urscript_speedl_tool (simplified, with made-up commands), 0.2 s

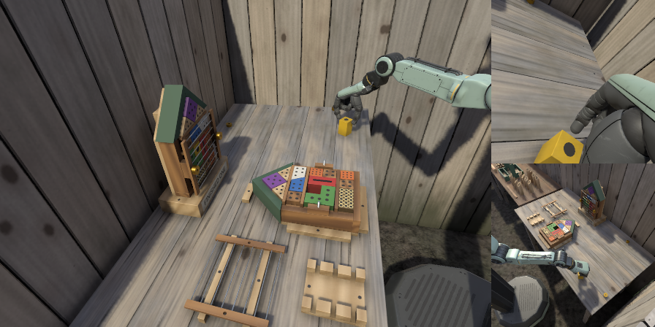R 352 565 1018, 0 100 0, -61 0 79, 32, tips 20 21 149, 20 92 150, 8 53 89, -13 49 80. Base. Camera 637, -6 59 80, 99 10 0

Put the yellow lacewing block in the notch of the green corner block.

speedl(in_tool([0.001, 0.000, 0.030, 0.00, 0.00, 0.00]), a=5)
rq_move(184)
set_thumb([0.000, 0.000, 0.000])
set_index([0.000, 0.000, 0.000])
set_middle([0.000, 0.000, 0.000])
set_ring([0.000, 0.000, 0.000])
set_base([0.000, 0.000, 0.00])
